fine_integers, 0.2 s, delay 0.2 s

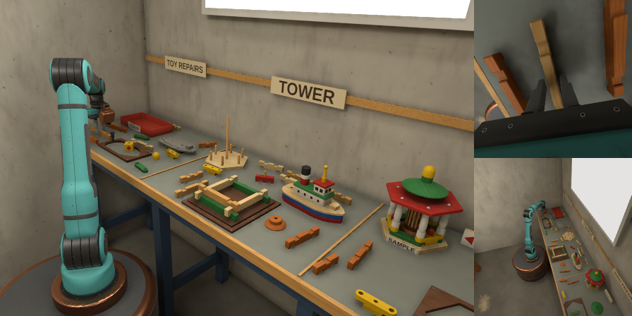R 166 719 29, 0 0 -100, 90 44 0, 26. Base. Camera 155 -1129 636, 36 85 -40, 93 -38 4
16637,71947,2868,16571,26642,10,2603,0,0,0

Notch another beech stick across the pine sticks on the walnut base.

16604,71932,2464,16574,26639,8,3,-1,-3,0
